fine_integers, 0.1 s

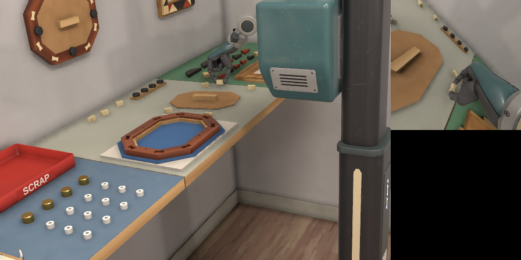R 504 -410 29, 3 1 -100, 99 17 4, 10, tips 15 28 124, 15 62 125, 7 44 71, -10 40 62, -21 39 56. Base. Camera -379 1159 577, 50 -78 -38, -86 -50 -9
50368,-40986,2944,20121,23841,436,1017,1490,2786,12419,1528,6231,12526,653,4375,7071,-980,4019,6238,-2054,3900,5636,0,0,0

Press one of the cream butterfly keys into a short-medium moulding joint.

49951,-38215,5473,19817,24115,447,0,1590,3708,12236,1624,5470,12316,653,4375,6771,-990,4028,6079,-2002,3978,5485,-9,-9,0
